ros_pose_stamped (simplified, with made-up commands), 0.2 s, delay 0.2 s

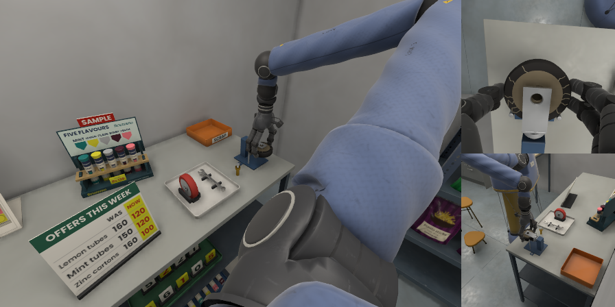R 321 -817 100, 0 0 -100, 32 95 0, 92, tips 0 -60 176, 15 55 178, -15 55 178. Base. Head -62 34. Camera 93 -88 580, 39 -73 -56, -88 -47 0
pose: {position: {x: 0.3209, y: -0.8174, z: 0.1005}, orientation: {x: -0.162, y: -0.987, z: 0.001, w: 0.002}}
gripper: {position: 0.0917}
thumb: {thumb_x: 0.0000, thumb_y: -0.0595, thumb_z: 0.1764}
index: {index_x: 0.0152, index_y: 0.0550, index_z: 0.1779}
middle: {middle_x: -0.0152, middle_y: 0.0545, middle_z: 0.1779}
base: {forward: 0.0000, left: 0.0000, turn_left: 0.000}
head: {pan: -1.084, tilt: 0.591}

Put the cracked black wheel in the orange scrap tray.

pose: {position: {x: 0.2879, y: -0.8067, z: 0.1009}, orientation: {x: -0.162, y: -0.987, z: 0.001, w: 0.001}}
gripper: {position: 0.0768}
thumb: {thumb_x: 0.0000, thumb_y: -0.0339, thumb_z: 0.1745}
index: {index_x: 0.0152, index_y: 0.0340, index_z: 0.1759}
middle: {middle_x: -0.0152, middle_y: 0.0347, middle_z: 0.1760}
head: {pan: -1.083, tilt: 0.591}
